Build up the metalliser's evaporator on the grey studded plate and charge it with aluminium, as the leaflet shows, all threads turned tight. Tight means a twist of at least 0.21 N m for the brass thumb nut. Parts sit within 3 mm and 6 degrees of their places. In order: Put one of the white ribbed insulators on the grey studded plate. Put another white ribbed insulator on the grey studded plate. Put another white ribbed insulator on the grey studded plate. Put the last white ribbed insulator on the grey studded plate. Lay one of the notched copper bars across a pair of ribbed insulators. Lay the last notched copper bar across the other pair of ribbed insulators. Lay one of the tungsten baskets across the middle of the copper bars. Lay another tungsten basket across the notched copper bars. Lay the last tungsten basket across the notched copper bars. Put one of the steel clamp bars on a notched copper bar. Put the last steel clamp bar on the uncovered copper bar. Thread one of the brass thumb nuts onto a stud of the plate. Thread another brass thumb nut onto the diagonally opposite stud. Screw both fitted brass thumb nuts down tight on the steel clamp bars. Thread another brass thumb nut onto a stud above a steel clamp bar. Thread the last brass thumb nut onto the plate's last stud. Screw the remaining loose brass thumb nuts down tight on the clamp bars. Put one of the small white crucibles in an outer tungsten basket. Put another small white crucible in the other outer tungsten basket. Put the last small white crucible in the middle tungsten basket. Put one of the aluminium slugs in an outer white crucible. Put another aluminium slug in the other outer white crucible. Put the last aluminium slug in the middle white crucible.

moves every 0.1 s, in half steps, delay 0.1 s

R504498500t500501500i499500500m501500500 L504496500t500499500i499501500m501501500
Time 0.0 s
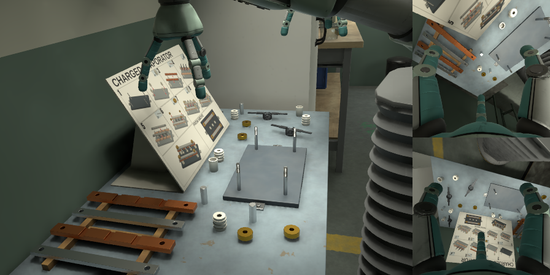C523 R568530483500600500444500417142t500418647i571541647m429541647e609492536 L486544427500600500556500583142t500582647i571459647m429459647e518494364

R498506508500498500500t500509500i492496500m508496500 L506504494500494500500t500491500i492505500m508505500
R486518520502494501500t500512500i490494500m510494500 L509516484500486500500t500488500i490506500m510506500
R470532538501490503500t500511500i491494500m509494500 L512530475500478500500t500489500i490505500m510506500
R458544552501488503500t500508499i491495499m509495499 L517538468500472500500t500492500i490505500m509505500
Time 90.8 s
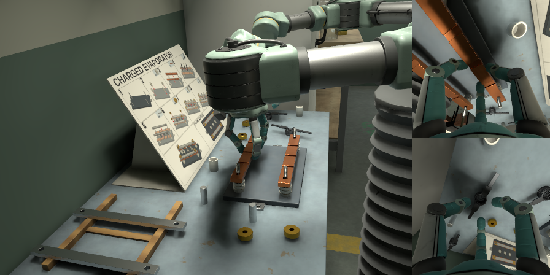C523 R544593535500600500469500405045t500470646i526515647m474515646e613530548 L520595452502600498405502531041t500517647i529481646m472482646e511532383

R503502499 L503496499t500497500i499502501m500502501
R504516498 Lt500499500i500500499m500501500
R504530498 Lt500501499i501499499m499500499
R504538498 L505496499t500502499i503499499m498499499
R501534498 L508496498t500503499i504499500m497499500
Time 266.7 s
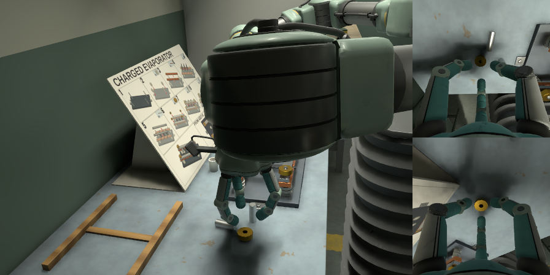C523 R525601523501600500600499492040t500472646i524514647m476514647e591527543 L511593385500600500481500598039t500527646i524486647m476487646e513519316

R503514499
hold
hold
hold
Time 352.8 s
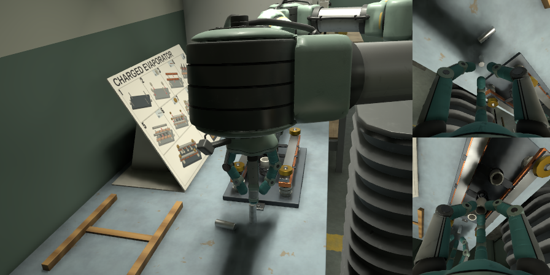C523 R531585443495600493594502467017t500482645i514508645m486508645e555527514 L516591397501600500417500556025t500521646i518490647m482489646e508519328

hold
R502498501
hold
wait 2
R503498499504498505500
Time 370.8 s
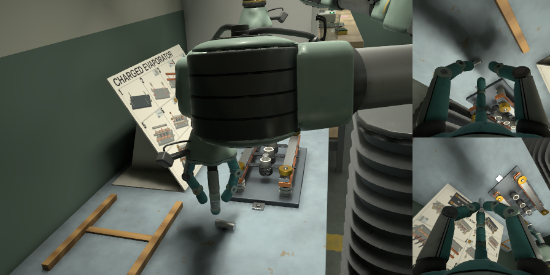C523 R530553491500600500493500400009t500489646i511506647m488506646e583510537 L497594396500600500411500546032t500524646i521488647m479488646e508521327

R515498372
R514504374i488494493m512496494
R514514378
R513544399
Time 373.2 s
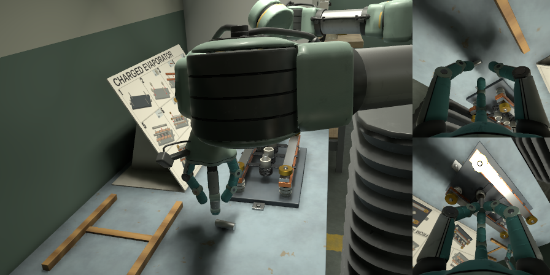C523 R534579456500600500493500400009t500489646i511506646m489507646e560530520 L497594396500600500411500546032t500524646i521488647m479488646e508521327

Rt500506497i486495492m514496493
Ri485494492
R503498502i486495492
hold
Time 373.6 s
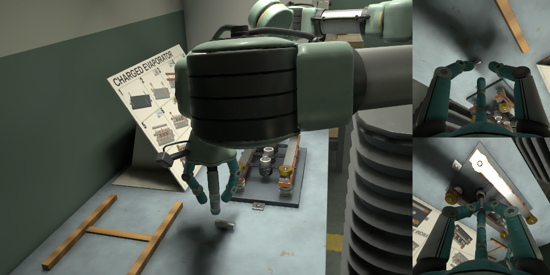C523 R534579456500600500493500400009t500489646i511507646m489507646e560530520 L497594396500600500411500546032t500524646i521488647m479488646e508521327

hold
hold
R503498502
R505498503i485494492m515495492
R506500506498502499500
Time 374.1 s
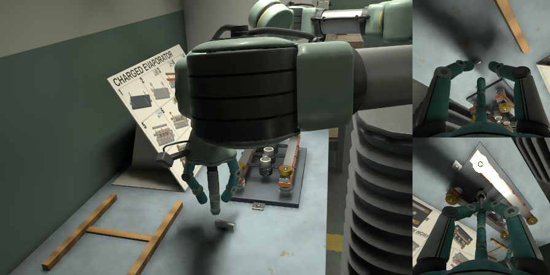C523 R534579456500600500493500400009t500489646i511507646m489507646e560530520 L497594396500600500411500546032t500524646i521488647m479488646e508521327

R506502506
R506504506
R505506503
R504508500
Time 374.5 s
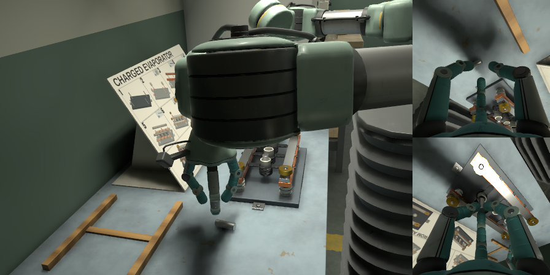C523 R535580457501600499492499400009t500489646i511507646m489507646e561531521 L497594396500600500411500546032t500524646i521488647m479488646e508521327

R503510499
R503510499
R503510499
R503510499
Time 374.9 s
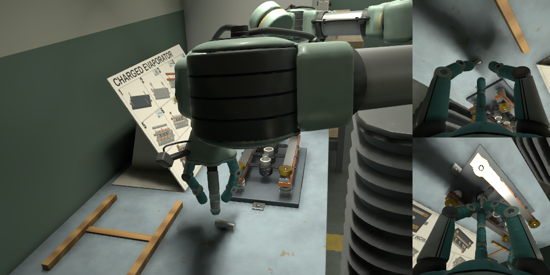C523 R535582457501600499492499400009t500489646i511507646m489507646e562532522 L497594396500600500411500546032t500524646i521488647m479488646e508521327

R503510499
R503510499
R503510499
R502510501
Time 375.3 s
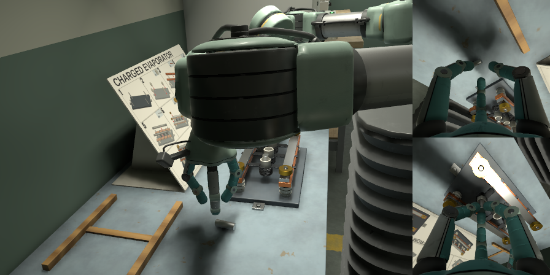C523 R535584457500600499492499400009t500489646i511507646m489507646e562534522 L497594396500600500411500546032t500524646i521488647m479488646e508521327

R502510501
R503510499t500505498i484495492m515496492
R503510499
R503510499
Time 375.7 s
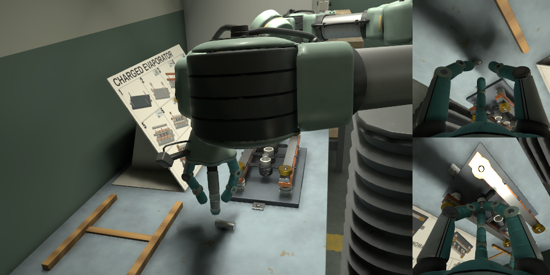C523 R535587457501600499492499400009t500489646i511507646m489507646e562535522 L497594396500600500411500546032t500524646i521488647m479488646e508521327

hold
R503502499
Rt500504498i485496492m514497493
hold
hold
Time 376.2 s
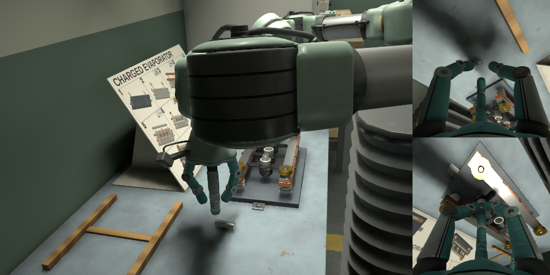C523 R535588457500600499492499400009t500489646i511507646m489507646e562537522 L497594396500600500411500546032t500524646i521488647m479488646e508521327

Rt500502499i493498497m507498497 L503516499500498500500
R502496501t500501500i500499500m500499500 L503534499
R502492501t500498500i501501500m499501500 L504546500
R502488501t500497500i502501500m498501500 L502542501
R503476499t500496500i503502500m497502500 L503534499
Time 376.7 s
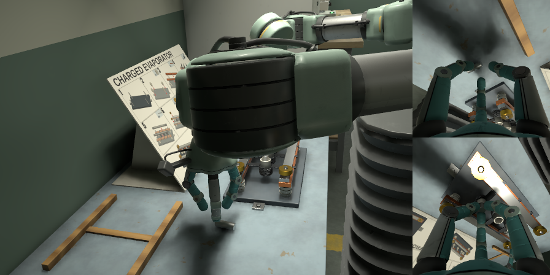C523 R535588457501600499492499400011t500488646i513507647m487507647e562536522 L497599396500600500411500545032t500524646i521488647m479488646e508524327

R503466499t500494500i504503500m495503500 L503522499
R503458499t500494500m497502500 L504512500
R503458499i502501500
R503470499
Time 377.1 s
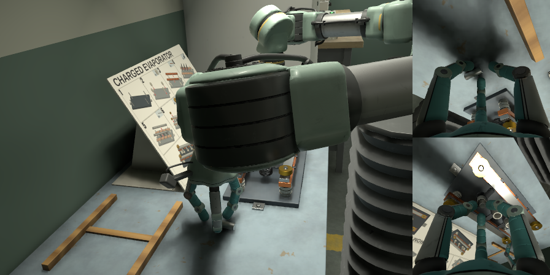C523 R535583457500600499492499400021t500482646i516510647m483510646e562533522 L497604396500600500411500545032t500524646i521488647m479488646e508527328

hold
hold
hold
hold
Rm499500500
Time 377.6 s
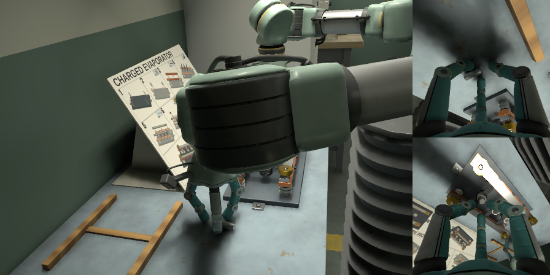C523 R535580457500600499492499400024t500480646i517510647m483510646e561531521 L497604396500600500411500545032t500524646i521488647m479488646e508528328

hold
L503496502
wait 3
L501498498
L501500498499500502500
L501502498
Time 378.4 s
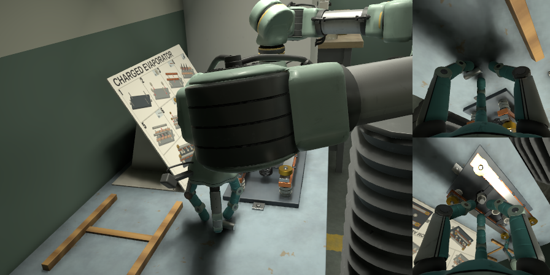C523 R535580457501600499492499400024t500480646i517510647m482510646e561531521 L497604396500600500411500545032t500524646i521488647m479488646e508528328

L503502499
L503502499
L503502499
L502502501
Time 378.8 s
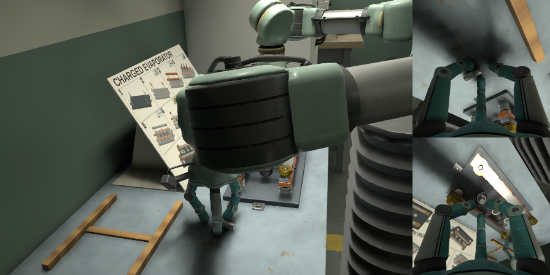C523 R535580457501600499492499400024t500480646i517510647m482510646e561531521 L497605396500600500411500545032t500524646i521488647m479488646e508528328

L502502501
L502504501
L503498499
hold
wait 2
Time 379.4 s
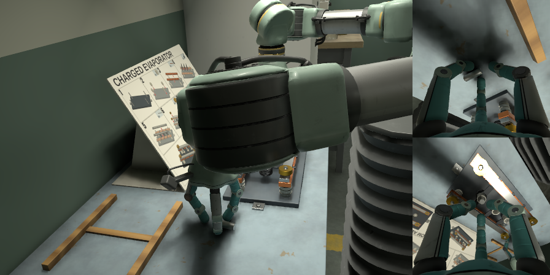C523 R535580457501600499492499400024t500480646i517510647m482510646e561531521 L497605396500600500411500545032t500524646i521488647m479488646e508528328

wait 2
Lm505503501
Li495503501
Lm505503501
Lm505503500
Lm505503500
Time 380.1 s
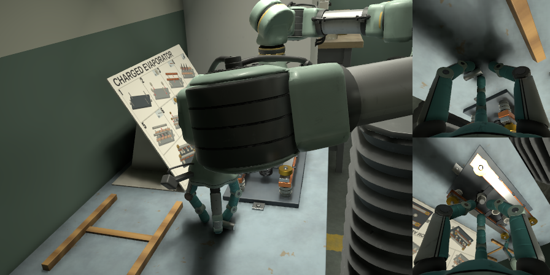C523 R535579457500600499492499400024t500480646i517510647m482510646e561531521 L498605396500600500411500545027t500524646i518490648m483490648e508528328

Lm505503500
Lm505504500
Lm505504500
Lm506505499
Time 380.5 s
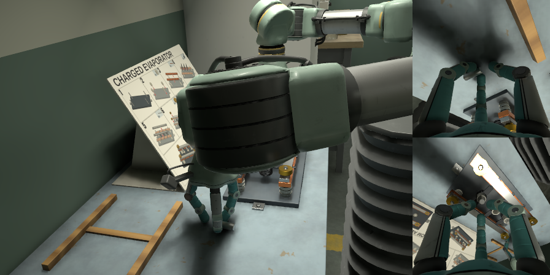C523 R535580457500600499492499400024t500480646i517510647m482510646e561531521 L498605396500600500411500545022t500524646i517491648m488493648e508528328

Lm507504497
L500500500m506503496
Lm502499498
Lm498495499
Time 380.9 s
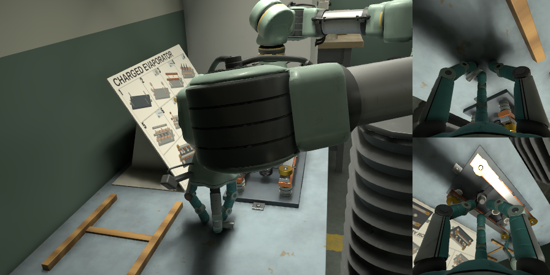C523 R535580457500600499492499400024t500480646i517510647m482510646e561531521 L498605396500600500411500545019t500524646i517490648m492497647e508528328

Li494503500m496495500
Li495503500m496496500
Lm495498500
Lm497501500
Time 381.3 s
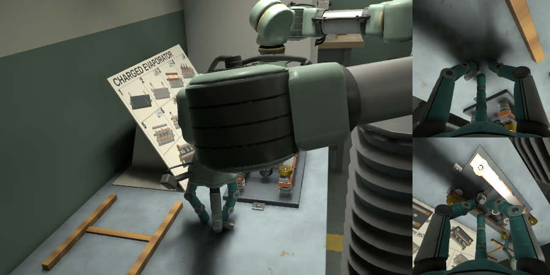C523 R535580457500600499492499400024t500480646i517510647m482510646e561531521 L497604396500600500411500545021t500524646i515491648m488493646e508528328

Li497502500m500504500
Lm503504500
Li497502500m504502500
Lm506501499
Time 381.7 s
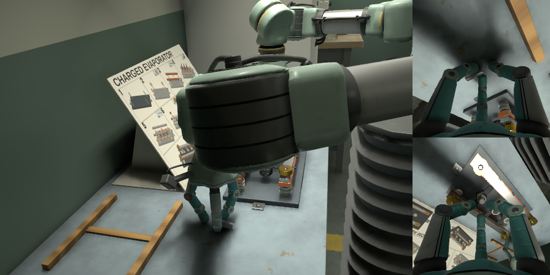C523 R535580457500600499492499400024t500480646i517510647m482510646e561531521 L497604396500600500411500545020t500524646i513492648m485495647e508528328

Lm508501498
Lm510501497
Lm510501497
Lm510500496
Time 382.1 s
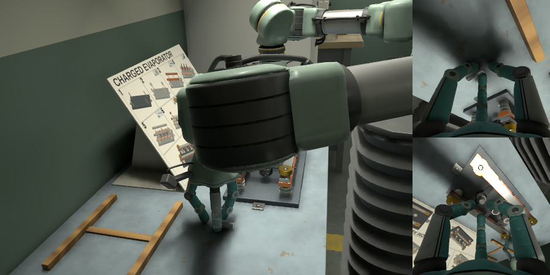C523 R535580457500600499492499400024t500480646i517510647m482510646e561531521 L497604396500600500411500545018t500524646i513493649m488496647e508528328

Li497501499m509499496
Li497501499m508497496
Lm506496497
L501494498m505496497
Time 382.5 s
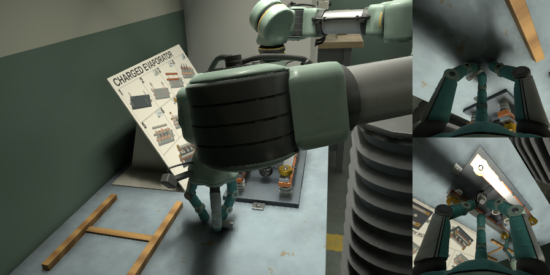C523 R535580457500600499492499400024t500480646i517510647m482510646e561531521 L497604396500600500411500545018t500524646i514492649m490496646e508528328

L501486498m504497498
L501476498m503499498
L503464499i496501499m502502500
L504456500
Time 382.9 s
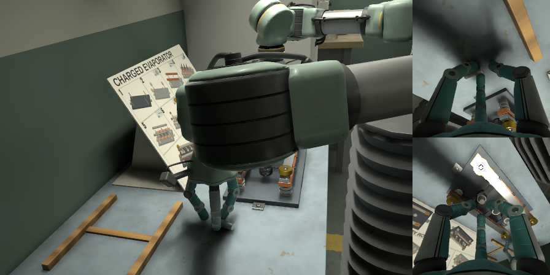C523 R535580457501600499492499400024t500480646i517510647m482510646e561531521 L497603396500600500411500545020t500524646i515492650m490493645e508527328

L504450500
L502446501
L500444500
L502450501
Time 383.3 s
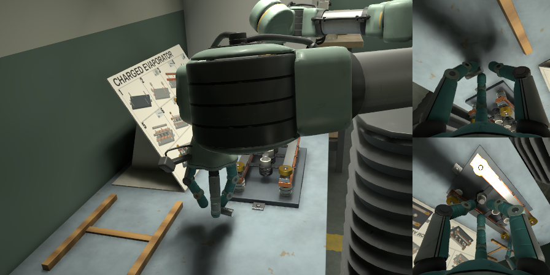C523 R535579457500600499492499400024t500480646i517510647m482510646e561531521 L497595396500600500411500545019t500524646i515493650m489495646e508522327

L503460499
L503476499
hold
hold
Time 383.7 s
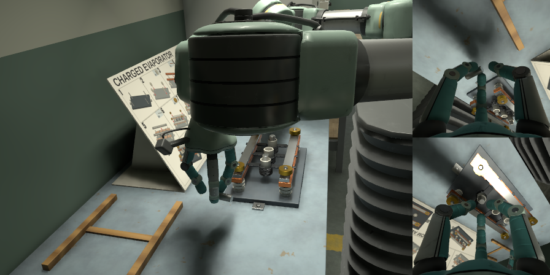C523 R535580457500600499492499400024t500480646i517510647m482510646e561531521 L497588396500600500411500545019t500524646i515493650m489495646e509518327

hold
Li496501497m501499501
Li495501497
Lm503498501
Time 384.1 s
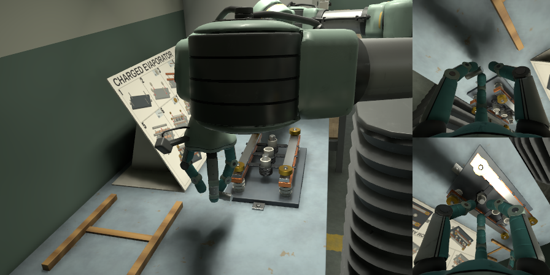C523 R535580457501600499492499400024t500480646i517510647m482510646e561531521 L497587396500600500411500545019t500524646i515493650m489495647e509518327

Lm505499499
Lm508500497
Lm509501496
hold
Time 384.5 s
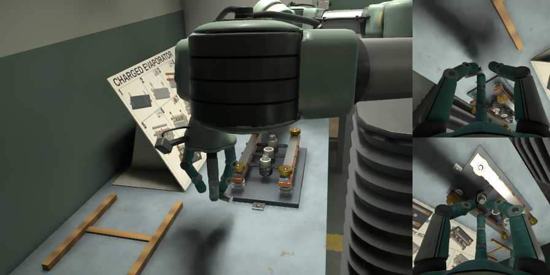C523 R535580457501600499492499400024t500480646i517510647m482510646e561531521 L497587396500600500411500545019t500524646i514493648m488493648e509518327

hold
hold
R503478495497500501500t500496500i504502499m497502500 L514478511
R506458490493498500500 L526462522501498498500
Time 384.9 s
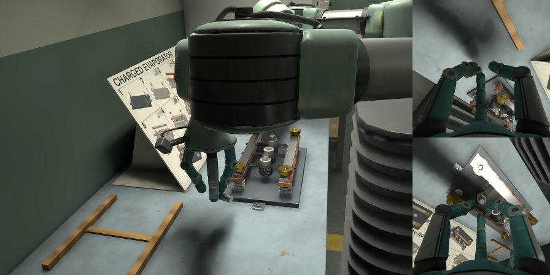C523 R535580457501600499492499400024t500480646i517510647m482510646e561531521 L497587396500600500411500545019t500524646i515493649m490493647e509518327

R507442488481496500500i503502500 L530454527504486493500
R507440492469494501500 L526462522506474485500
R505440496461494503500 L520468517508464479500
R504442500459492503500 L519472516508462475500
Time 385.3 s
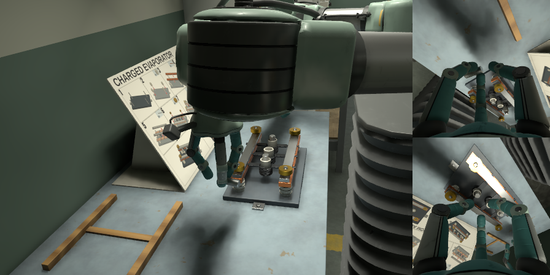C523 R536571455500599490494490401031t500476646i520512646m480512647e563529523 L501581400503600502408502539019t500524646i515493649m490493647e508515329

R506442501459492503500 L519472516508462475500
R505442503459492503500 L519472516505462475500
R505442503459492503500 L519472518504462474500
R505442503458492505500 L519474518502464473500
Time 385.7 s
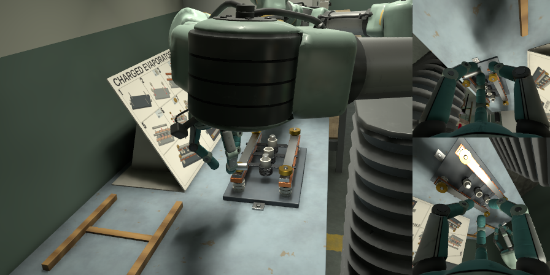C523 R536561454500594465499465406032t500476646i521512647m480512647e570533530 L505577403517598509403515517019t500524646i515493649m490493647e508517328

R505442503458492505500 L519474518502464473500
R505442503458494505500 L520474517502464473500
R505444499459494506500 L521474519500464472500
R505448491459494506500 L522478518498464471500
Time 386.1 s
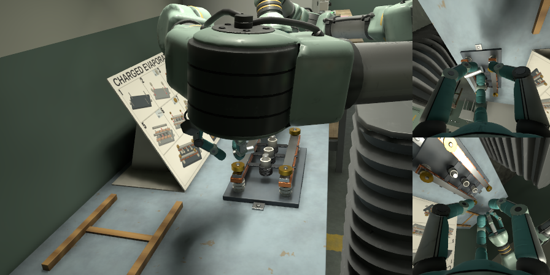C523 R537551454499582442504442418032t500476646i521512647m480512647e577539534 L508572406530594515405531495019t500524646i515493649m490493647e508519329

R505464480466494506500 L521478519497466470500
R504484470473496503500 L521478519495466469500
R503502467485498503500 L520478521495468469500
R503510472 L521480519492468470500
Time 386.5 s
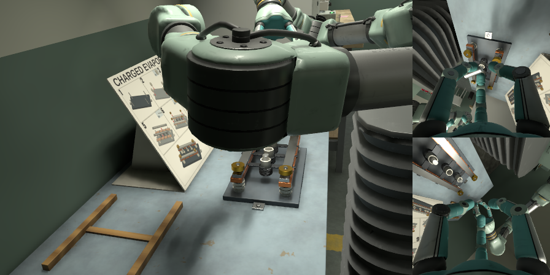C523 R537544451499567426509426433032t500476646i521512647m480512647e579545534 L512568410543588522415547475019t500524646i515493649m490493647e507522330

L521480519492468470500
R502502492 L523482520490468469500
L522480522492470467500
L524482523490470466500
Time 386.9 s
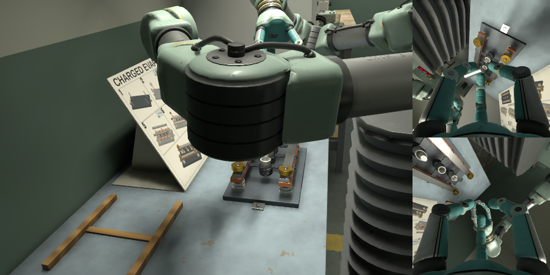C523 R537545448499565424510424435032t500476646i521512647m480512647e578548533 L516565414554580527433560457019t500524646i515493649m490493647e507525331

L522482522490472466500
L522482522487472467500
L522482522487474467500
L524480523485476466500
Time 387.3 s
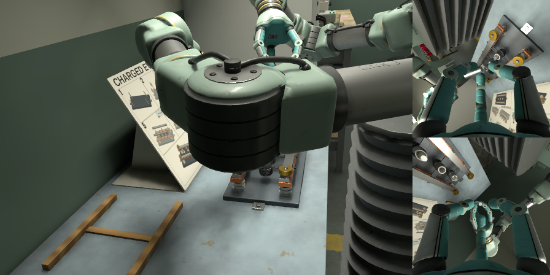C523 R537545448499565424510424435032t500476646i521512647m480512647e578548533 L519562418564570532455568442019t500524646i515493649m490493647e506529333

L525482521485476466500
L525484521484476465500
L525486521484478465500
L526486522483480462500
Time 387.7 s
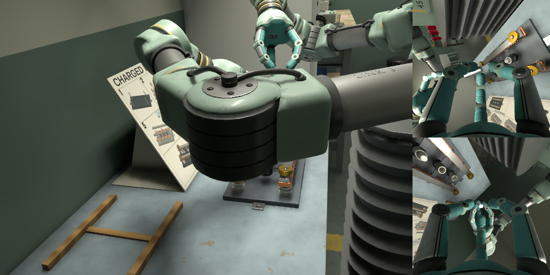C523 R537545448499565424510424435032t500476646i521512647m480512647e578548532 L524559423572559537479569431019t500524646i515493649m490493647e506533335

L527490521483482462500
L529494522482482464500
L535498523486486473500
L541502524491492483500
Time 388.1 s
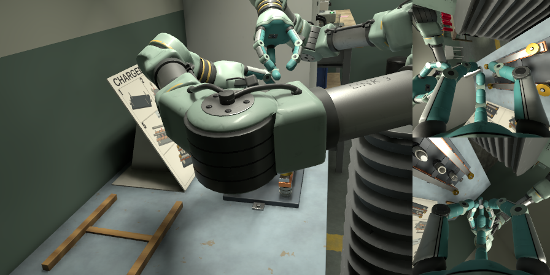C523 R537545448499565424510424435032t500476646i521512647m480512647e578548533 L528557427580545540503563422019t500524646i515493649m490493647e506538337

L539506521496496491500
L531508514
hold
L509500501
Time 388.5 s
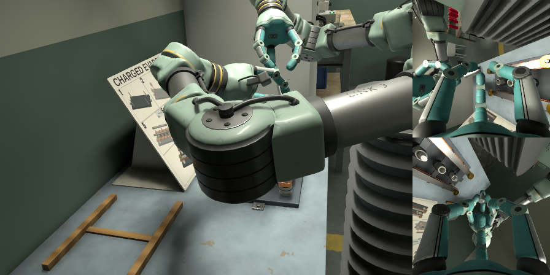C523 R537545448499565424510424435032t500476646i521512647m480512647e578548533 L534558431582540541512558420019t500524646i515493649m490493647e506542339

L503498499
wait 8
R502498497
L502498497
hold
hold
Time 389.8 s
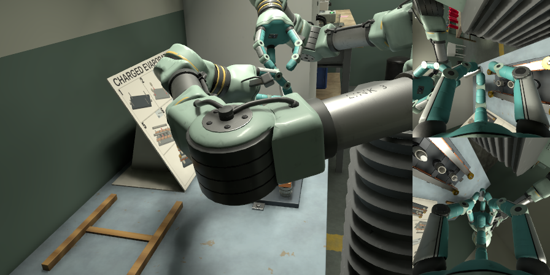C523 R537545448499565424509424435032t500476646i521512647m480512647e578548532 L535558431582540541512559420019t500524646i515493649m490493647e506542339

L503498499
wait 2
R502504492497500498500
R502510485495498497500
R502516480493498496500
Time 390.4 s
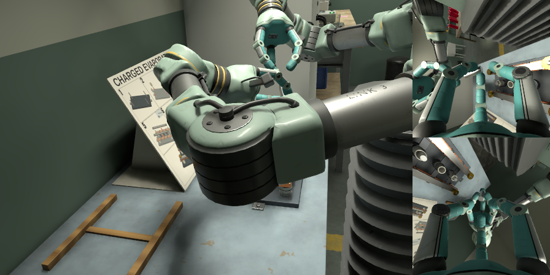C523 R537545447499565424509424435032t500476646i521512647m480512647e578548532 L535558431582540541512559420019t500524646i515493649m490493647e506542339

R502518480493496496500
R503518479
R503516476
R503514476
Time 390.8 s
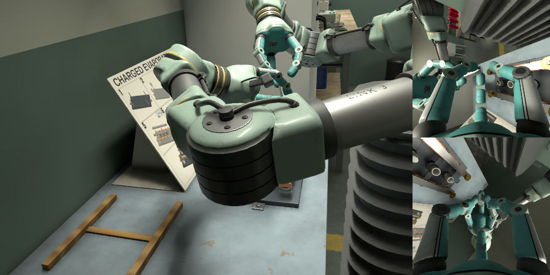C523 R537549444502562421508421439032t500476646i521512647m480512647e577553531 L535558431582540541512559420019t500524646i515493649m490493647e506542339

R503512479
R503510483
R503506488
R502504492
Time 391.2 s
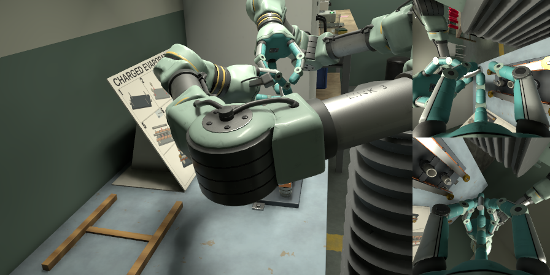C523 R537552440502561421509421439032t500476646i521512647m480512647e576555529 L535558431582540541512559420019t500524646i515493649m490493647e506542339

R501502494
hold
hold
hold
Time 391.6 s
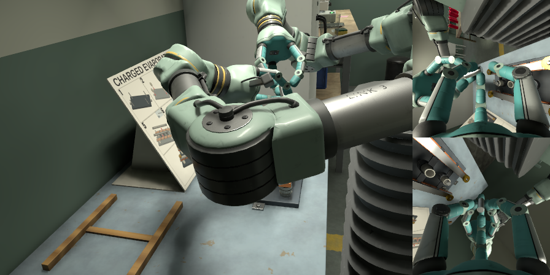C523 R537552439502561421509421439032t500476646i521512647m480512647e576555528 L535558431582540541512559420019t500524646i515493649m490493647e506542339

Rt500503500i496498500m504498500
Rt500511500i490494500m510494500
hold
Rt500502499i495497498m504498498
Rt500508496i488493493m512493493
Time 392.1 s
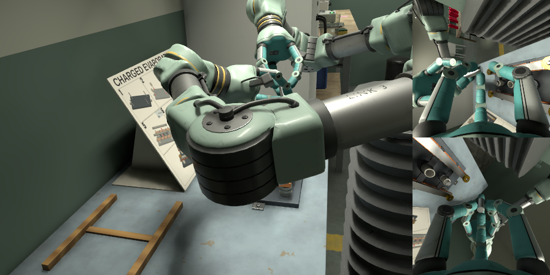C523 R537552439502561421509421439016t500485646i514508647m486508647e576555528 L535558431582540541512559420019t500524646i515493649m490493647e506542339

Rt500515493i481489488m519489488
Rt500519491i477487485m523487485
Ri479488486m521488486
hold
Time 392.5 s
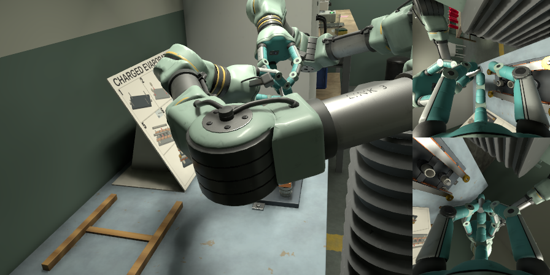C523 R537553439502561421509421439008t500487645i509506645m490506645e576555528 L535558431582540541512559420019t500524646i515492649m490493647e506542339

hold
L503500499i497501499m500501500
Li499500500m501500500
Lt500502500i501499500m499499500
L501498498t500503500i503498500m498498500
L496494495t500505500i503498499m496498499
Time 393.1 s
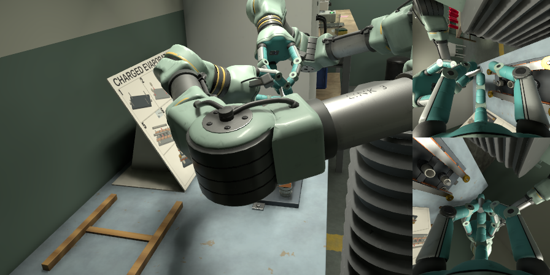C523 R537553439502562421509421439008t500487645i509506645m490506645e576555528 L535558431582540541512559420021t500525646i517492649m489493647e506542339

L489490491t500506500i508495499m491495500
L480484486t500503500i507495498m489494499
L471480483t500499500i504497499m491496500
L464476479t500496500i501499499
